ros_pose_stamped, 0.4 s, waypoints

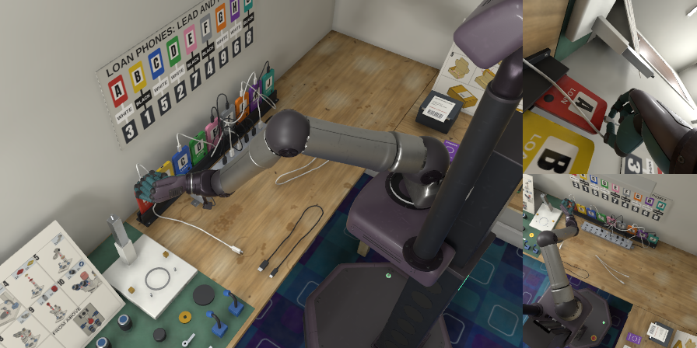R 645 438 164, 98 19 4, -20 98 5, 1, tips 14 35 106, 18 58 109, 7 45 63, -10 43 56, -22 41 51. Base. Camera -175 810 1168, 45 -47 -76, -72 -69 0
pose: {position: {x: 0.6449, y: 0.4383, z: 0.1643}, orientation: {x: -0.049, y: 0.691, z: 0.090, w: 0.715}}
gripper: {position: 0.0007}
thumb: {thumb_x: 0.0143, thumb_y: 0.0354, thumb_z: 0.1063}
index: {index_x: 0.0182, index_y: 0.0576, index_z: 0.1087}
middle: {middle_x: 0.0066, middle_y: 0.0446, middle_z: 0.0626}
ring: {ring_x: -0.0099, ring_y: 0.0429, ring_z: 0.0562}
little: {little_x: -0.0215, little_y: 0.0415, little_z: 0.0510}
base: {forward: 0.0000, left: 0.0000, turn_left: 0.000}

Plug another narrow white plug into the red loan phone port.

pose: {position: {x: 0.6435, y: 0.4397, z: 0.1603}, orientation: {x: -0.084, y: 0.688, z: 0.105, w: 0.714}}
gripper: {position: 0.0000}
thumb: {thumb_x: 0.0201, thumb_y: 0.0541, thumb_z: 0.0945}
index: {index_x: 0.0228, index_y: 0.0395, index_z: 0.0962}
middle: {middle_x: 0.0065, middle_y: 0.0446, middle_z: 0.0625}
ring: {ring_x: -0.0100, ring_y: 0.0432, ring_z: 0.0561}
little: {little_x: -0.0211, little_y: 0.0415, little_z: 0.0510}
base: {forward: 0.0004, left: 0.0000, turn_left: 0.000}
